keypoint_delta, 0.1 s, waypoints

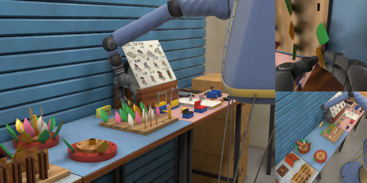R -44 452 2030, 32 95 -1, -79 27 55, 13, tips 0 -18 176, 15 17 178, -15 17 178. Base. Camera 503, 0 19 98, 100 1 0

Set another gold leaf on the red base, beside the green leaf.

R501515499502496497516494488t500504500i500495500m500495500 B500500500
